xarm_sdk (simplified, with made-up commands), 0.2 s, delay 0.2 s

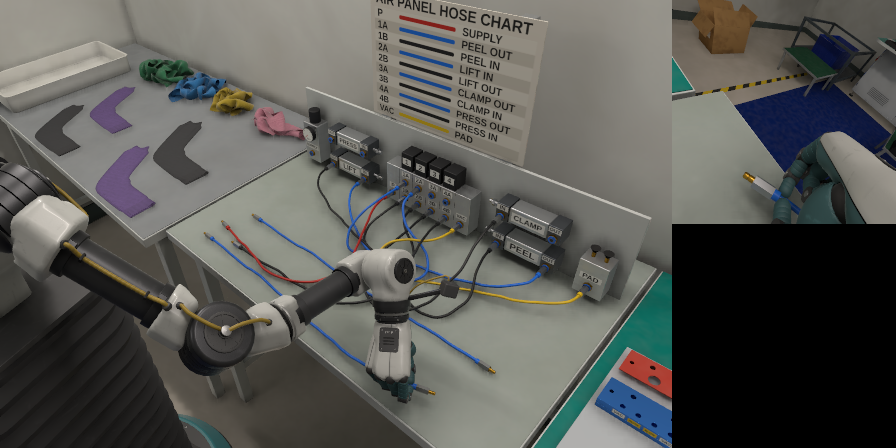R 257 -680 27, 4 -20 -98, -98 -20 0, 0, tips 18 35 106, 19 51 108, 6 45 63, -10 42 56, -22 42 51. Base. Camera -251 -878 854, 66 41 -63, 48 -88 -7
arm.set_servo_cartesian([257.5, -680.2, 26.9, -180.0, -11.9, -78.2])
arm.set_gripper_position(0)
arm.move_thumb(17.6, 35.3, 106.4)
arm.move_index(19.3, 50.9, 108.0)
arm.move_middle(6.1, 45.0, 62.5)
arm.move_ring(-10.3, 42.0, 56.1)
arm.move_little(-21.9, 42.2, 50.8)
base.move(0.0, 0.0, 0.0)

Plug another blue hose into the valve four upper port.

arm.set_servo_cartesian([266.1, -680.2, 31.6, -180.1, -11.7, -76.6])
arm.move_thumb(18.7, 47.9, 99.7)
arm.move_index(21.3, 39.0, 100.2)
arm.move_middle(6.1, 45.0, 62.4)
arm.move_ring(-10.7, 42.2, 56.0)
arm.move_little(-21.3, 41.7, 51.2)
